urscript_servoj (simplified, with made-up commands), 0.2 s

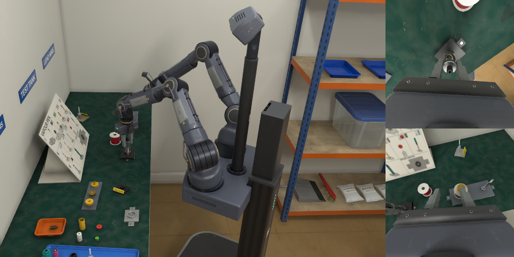R joints -7 39 -22 91 72 20 82, 665 -229 193, 70 28 -66, 36 -93 -1, 50. L joints -46 75 -51 67 36 61 162, 566 1 78, 0 0 -100, -34 -94 0, 31. Torso joints 541. Base. Camera -421 1386 1159, 35 -79 -50, -90 -44 5
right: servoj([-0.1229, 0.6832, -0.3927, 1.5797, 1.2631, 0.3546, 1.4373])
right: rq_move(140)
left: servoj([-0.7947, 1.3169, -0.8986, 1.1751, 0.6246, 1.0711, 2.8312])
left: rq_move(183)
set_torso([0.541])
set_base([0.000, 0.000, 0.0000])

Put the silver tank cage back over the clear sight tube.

left: servoj([-0.7897, 1.3280, -0.8920, 1.1774, 0.6295, 1.0561, 2.8290])
left: rq_move(254)
set_base([0.000, 0.000, 0.0002])
